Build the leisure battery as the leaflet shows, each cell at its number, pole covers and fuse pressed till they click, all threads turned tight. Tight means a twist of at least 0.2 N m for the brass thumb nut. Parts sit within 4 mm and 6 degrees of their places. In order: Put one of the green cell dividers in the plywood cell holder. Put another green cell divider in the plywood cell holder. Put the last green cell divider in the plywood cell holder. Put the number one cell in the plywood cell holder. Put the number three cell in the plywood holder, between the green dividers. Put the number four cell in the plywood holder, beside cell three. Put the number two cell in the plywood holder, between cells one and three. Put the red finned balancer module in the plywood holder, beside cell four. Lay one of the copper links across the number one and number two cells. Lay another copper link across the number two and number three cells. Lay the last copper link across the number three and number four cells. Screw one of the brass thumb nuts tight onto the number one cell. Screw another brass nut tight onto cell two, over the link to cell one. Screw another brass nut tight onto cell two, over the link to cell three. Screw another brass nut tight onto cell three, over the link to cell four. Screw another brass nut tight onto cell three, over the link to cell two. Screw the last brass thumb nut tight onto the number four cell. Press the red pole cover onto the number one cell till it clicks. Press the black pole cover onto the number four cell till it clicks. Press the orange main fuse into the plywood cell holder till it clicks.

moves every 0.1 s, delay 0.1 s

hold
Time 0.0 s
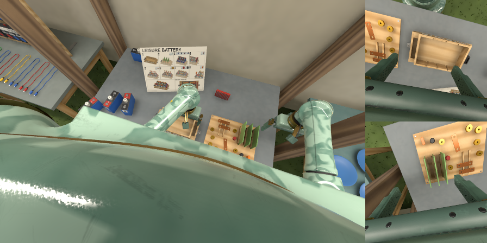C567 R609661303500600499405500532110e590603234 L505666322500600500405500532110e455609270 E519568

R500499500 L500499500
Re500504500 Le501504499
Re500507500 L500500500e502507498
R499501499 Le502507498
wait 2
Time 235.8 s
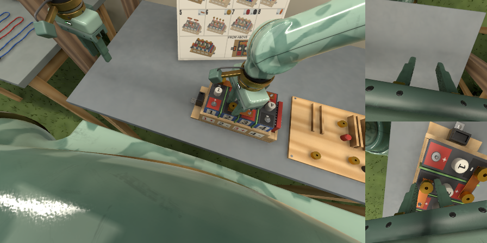C567 R539599305499600500474499596034e588496280 L438584340500600500410500544043e379533300 E519568

R500500500500448500500
R500500499500444500500
R500500499501444500500
R500500499501444500500
R500500500500444500500
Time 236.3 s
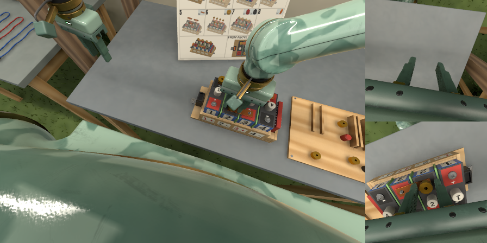C567 R539599305499600500405499532034e596505280 L438584340500600500410500544043e379533300 E519568

R500500500500444500500
R500500500500444500500
R500499499500444500500
R501499499500444500500
R500500499501444500500
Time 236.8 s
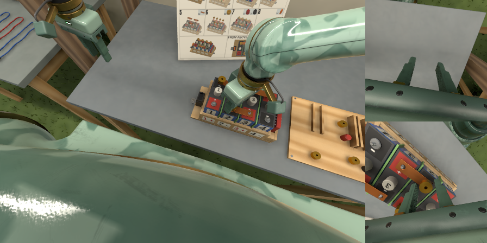C567 R539599305499600500424499435034e601515280 L438584340500600500410500544043e379533300 E519568

R500500500501444500500
R500500500500444500500
R500500500500444500500
R500500500501444500500
R500499499501444500500
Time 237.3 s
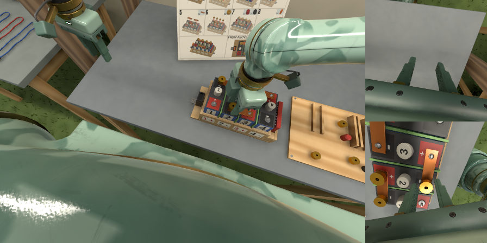C567 R540599305499600500518500402034e604524279 L438584340500600500410500544043e379533300 E519568

R500499499500444500500
R500500499500444500500
R500500500501444500500
R500500500501443500500
R500500500500444500500
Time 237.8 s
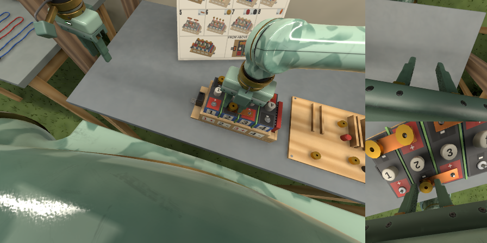C567 R540599305499600500594501466034e606532279 L438584340500600500410500544043e379533300 E519568

R500500499500444500500
R500500499501444500500
R500499499501446500500
R500499500500455500500
R500500500500467500466
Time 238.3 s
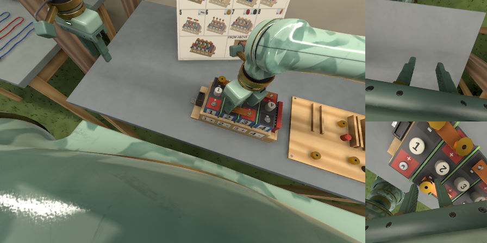C567 R540599305499600500579500562034e607540278 L438584340500600500410500544043e379533300 E519568

R500500500500483500500
R500499500500495500500
hold
R500499499500503500500
R500499499500516500500
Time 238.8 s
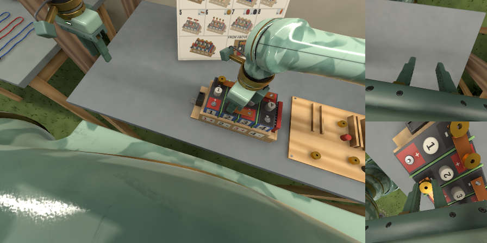C567 R540599305499600500564500577023e607543277 L438584340500600500410500544043e379533300 E519568

R500499499500532500500e500494501
R500499499500545500500
R500500499500552500500
R500500499500555500500
R500500499499556500500
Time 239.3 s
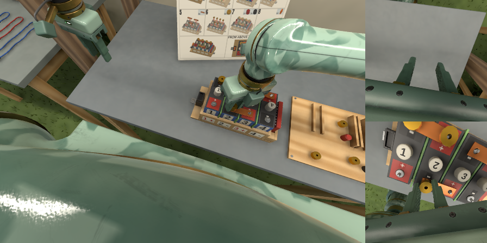C567 R540599305499600500599500516023e607538278 L438584340500600500410500544043e379533300 E519568

R500500500499556500500
R500500499499557500500
R500500499500557500500
R500500499500556500500
R500500499499556500500
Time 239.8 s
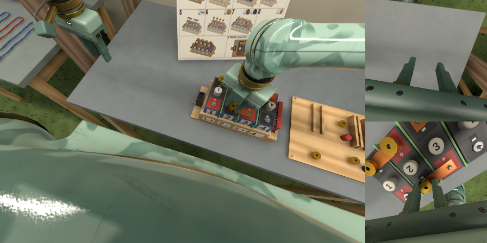C567 R539599305499600500564501423023e606529279 L438584340500600500410500544043e379533300 E519568

R500500499499556500500
R500500499499556500500
R500500499499556500500
R500500499499556500500
R500500499499557500500
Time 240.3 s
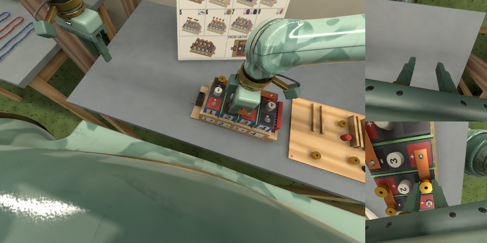C567 R539599305499600501466501406023e604520279 L438584340500600500410500544043e379533300 E519568

R500500499499556500500
R500500499499556500500
R500500499499556500500
R500500499499556500500
R500500499499556500500
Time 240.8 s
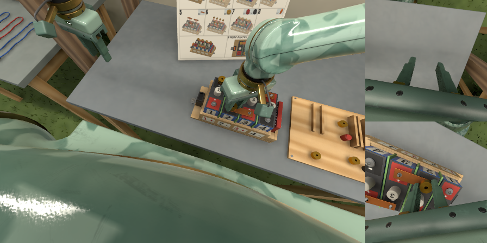C567 R539599305500600501402500482023e599511280 L438584340500600500410500544043e379533300 E519568

R500500499499556500500
R499500499500556500500e490485500
R499500499500556500500
R499500499499556500500
R499500499499554500500
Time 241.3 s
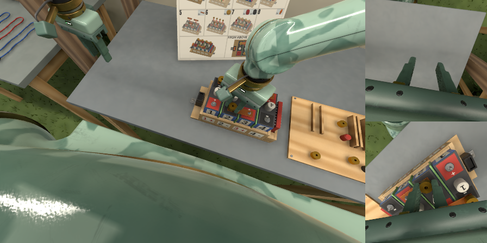C567 R539599305499600500435499576023e593503280 L438584340500600500410500544043e378533300 E519568

R500500499500545500500
R500500499500533500500
R500500499500517500500
hold
hold
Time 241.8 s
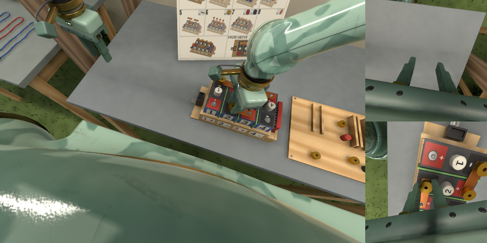C567 R539599305499600501490499599023e587496280 L438584340500600500410500544043e379533300 E519568

R499500500500500500511
hold
hold
hold
R501499499500497500500
R500499499500484500500
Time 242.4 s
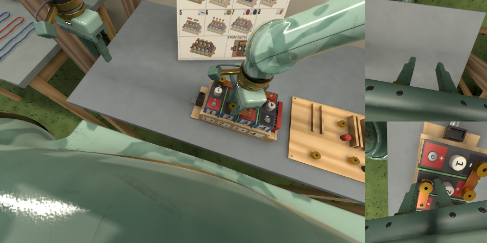C567 R539599305499600500490499600034e587496280 L438584340500600500410500544043e379533300 E519568

R500500500500468500500
R500500500500454500500
R500500500500447500500
R500500499500444500500
R500500500501443500500
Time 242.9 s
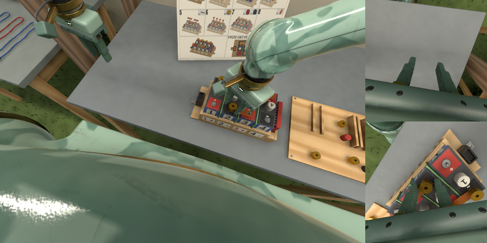C567 R539599305499600500434500575034e593502280 L438584340500600500410500544043e379533300 E519568

R500499499500443500500
R501499499500443500500
R500500500500444500500
R500500500500443500500
R500500500500443500500
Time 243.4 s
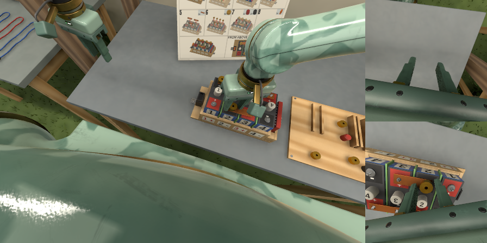C567 R539599305500600500402500479034e599512280 L438584340500600500410500544043e379533300 E519568

R500500499500444501500
R500500499501444501500
R500500499501444500500
R500500500501443500500
R500499500500443500500
